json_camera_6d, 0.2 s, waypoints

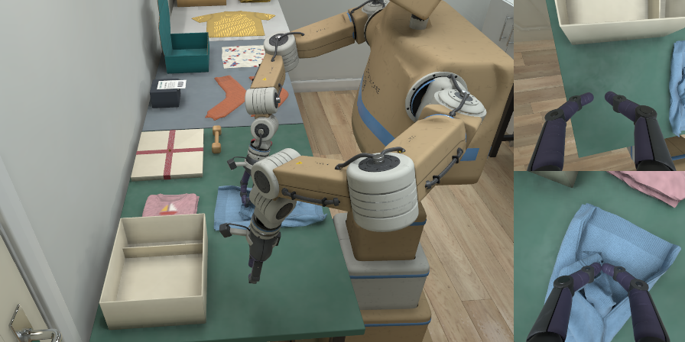R -30 88 1295, -22 88 43, -40 -48 78, 0, tips 0 -5 147, 0 11 147. L -10 216 984, -17 70 70, 0 -71 71, 16, tips 0 16 146, 0 -17 146. Base. Camera 1694, -1 -80 -60
{"right": {"position": [-0.030, 0.088, 1.295], "rotation": [-0.888, 0.002, -0.460, -0.404, -0.479, 0.779], "gripper": 0.000, "thumb": [0.000, -0.005, 0.147], "index": [0.000, 0.011, 0.147]}, "left": {"position": [-0.010, 0.216, 0.984], "rotation": [-0.986, -0.122, -0.115, 0.005, -0.705, 0.709], "gripper": 0.016, "thumb": [0.000, 0.016, 0.146], "index": [0.000, -0.017, 0.146]}, "base": [0.000, 0.000, 0.000]}

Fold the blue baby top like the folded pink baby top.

{"right": {"position": [-0.031, 0.089, 1.299], "rotation": [-0.884, 0.008, -0.468, -0.414, -0.480, 0.773], "gripper": 0.000, "thumb": [0.000, 0.004, 0.143], "index": [0.000, -0.001, 0.143]}, "left": {"position": [-0.010, 0.216, 0.984], "rotation": [-0.986, -0.122, -0.115, 0.005, -0.705, 0.709], "gripper": 0.016, "thumb": [0.000, 0.017, 0.146], "index": [0.000, -0.017, 0.146]}, "base": [0.000, 0.000, 0.000]}
